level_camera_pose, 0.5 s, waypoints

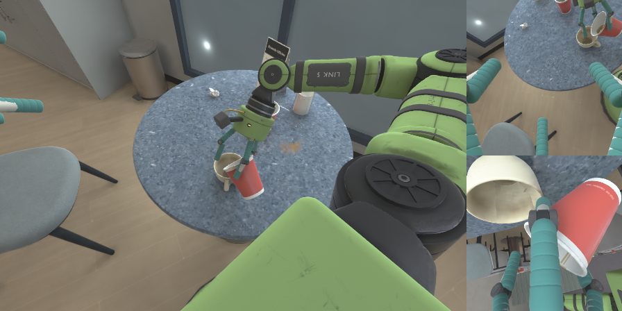R 0 445 301, -39 79 -47, 87 15 -47, 78. L -261 158 219, 43 63 65, 83 0 -55, 102. Camera 1305, 0 80 60, 100 0 0
R500611325461579453587515453078 L435539305543563565583500445102

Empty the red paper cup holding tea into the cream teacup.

R499612326464577447585505448077
